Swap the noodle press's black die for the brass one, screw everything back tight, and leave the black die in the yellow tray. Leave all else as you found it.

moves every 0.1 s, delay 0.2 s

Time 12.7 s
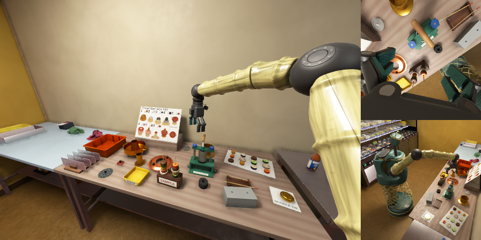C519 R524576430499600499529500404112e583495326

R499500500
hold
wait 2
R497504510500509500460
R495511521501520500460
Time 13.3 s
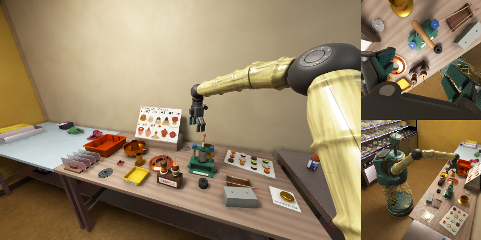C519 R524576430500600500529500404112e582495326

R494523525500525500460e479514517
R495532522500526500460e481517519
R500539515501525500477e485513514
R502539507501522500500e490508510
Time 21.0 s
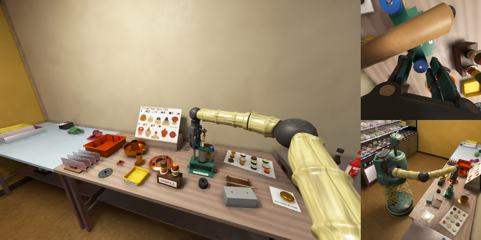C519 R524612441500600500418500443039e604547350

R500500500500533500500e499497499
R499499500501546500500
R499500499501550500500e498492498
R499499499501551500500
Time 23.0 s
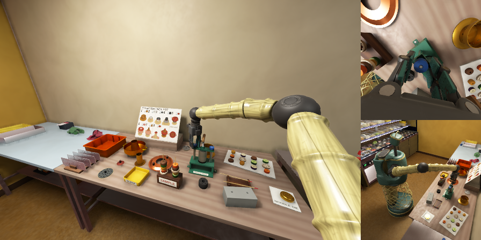C519 R524612441500600500599500514039e591524345

R499500500501554501500e486485495
R500499499501554501500
R500498499500553500500e483485495
R500499500500554500500
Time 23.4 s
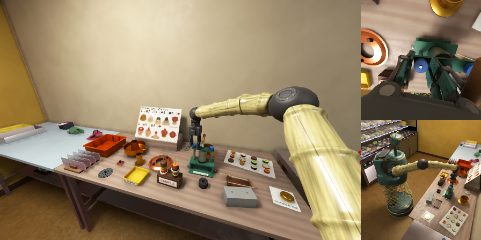C519 R524613441500600500584500445039e587519343

R499500500501555500500e479485495
R499499500501556500500
R500499500501556501500e476485494
R499499499500556501500e476486495
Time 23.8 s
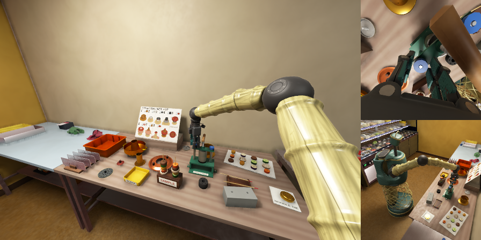C519 R524612440500600500515500401039e579512341

R500499499500555500481
R500499500501539500500e480491496
R499499500500516500500
hold
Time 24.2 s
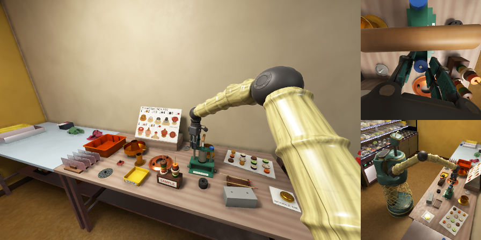C519 R524612441500600500434500425029e566505338

R500499499500498500500
R499499499500482500500
R499499499500460499500e521509505
R499500499500447499500
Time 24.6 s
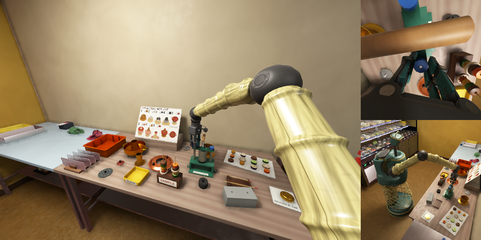C519 R524612441500600500440500420028e567505338

R499500499500442500500
R499500499499443500500e526517506
R499500499499443499500
R499500499499444499500e523518507
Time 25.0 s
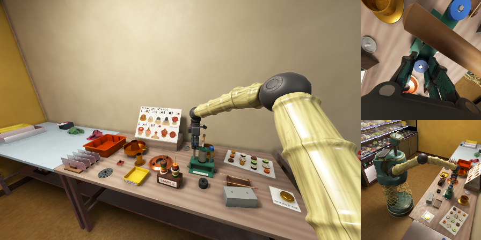C519 R524612441500600500508500400028e575510340

R499500499499445499500
R499500499499446499500e517517506
R499500499498446499500
R499500499498446499500e514518506
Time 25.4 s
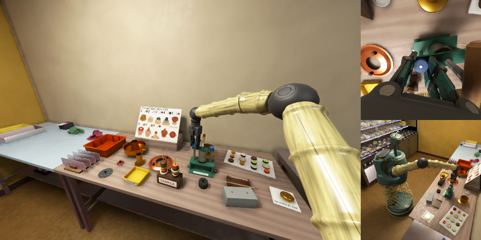C519 R524612441500600501586501449028e587519343

R499500499499446499500
R500500498499446498500e511516505
R500500499499447498500
R500500499499447498500e509515504
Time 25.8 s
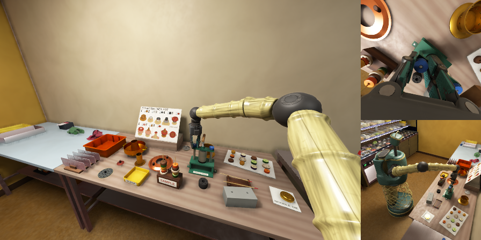C519 R524612441499600500598501519028e592524344

R500500499500448499500
R500500499500448499500e508513503
R500500499500449499500
R500499499500449499500e507512503
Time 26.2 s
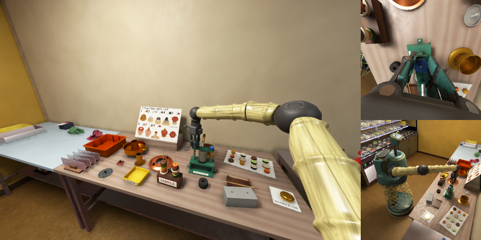C519 R524612441499600500554500584028e597530346

R500499499500449499500
R500499499500449499500e506512503
R500499499500449499500
R499499499499449499500e504511503
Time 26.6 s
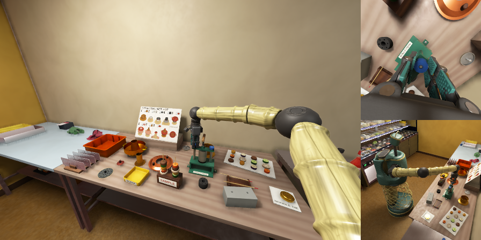C519 R524612440500600500468500595028e601537348

R499499499499449499500
R499499499499449499500e503511503
R499499499499449499500
R499499499499449499500e501509503
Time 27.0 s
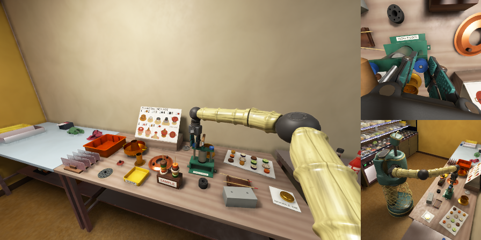C519 R524612440499600500411499545028e603542349

R499499499499449498500
R499499499499449498500e500509503
R498499499500451498510
R498499499500468499500
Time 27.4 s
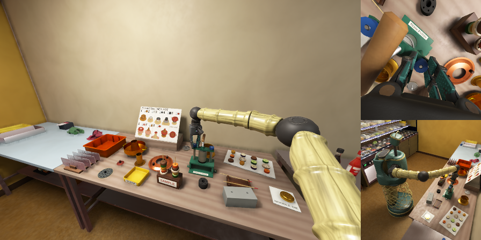C519 R524612440499600500405499469028e605547350

hold
hold
R500500500500500499500
hold
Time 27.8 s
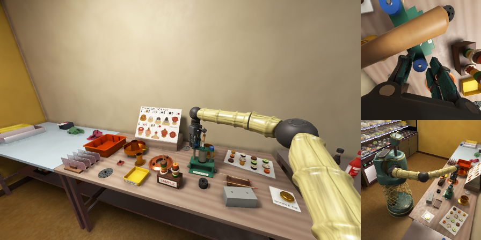C519 R524611440499600500418500443038e605548350

hold
R500500500500522500500e499499500
R500500500500544500500
R500499500501551500500e498492498
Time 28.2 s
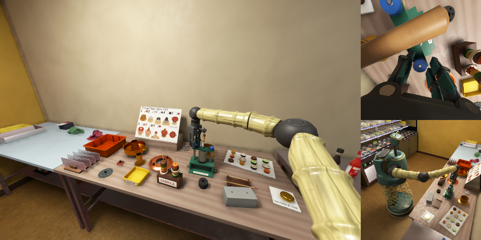C519 R524612440500600500411500455038e604547350

R499499499501551500500
R500500499501551500500e497491498
R500499500501550500500
R500500500500551501500e497491498
